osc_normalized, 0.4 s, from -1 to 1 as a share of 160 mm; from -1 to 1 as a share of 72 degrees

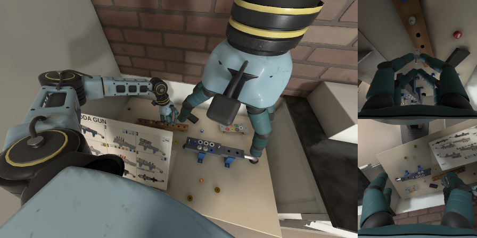R 264 42 1315, 0 0 -100, 0 100 0, 112, tips 19 -66 131, 19 66 131, -19 66 131, -19 -66 131. L 453 280 935, 0 -27 -96, 100 -1 1, 8, tips 18 11 130, 19 -13 131, -19 -6 130, -19 6 130. Base. Camera 117 40 1498, 52 30 -80, 50 -86 0

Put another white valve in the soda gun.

[0.002, -0.002, 0.000, 0.000, 0.000, 0.000, -1.00, 0.000, 0.000, 0.000, 0.000, 0.000, 0.000, 0.000, 0.000, 0.000, 0.000, 0.000, 0.000, -0.100, -0.618, 0.189, -0.002, 0.000, -0.164, 1.00, 0.000, 0.000, 0.000, 0.000, 0.000, 0.000, 0.000, 0.000, 0.000, 0.000, 0.000, 0.000, 0.000, 0.000, 0.000]
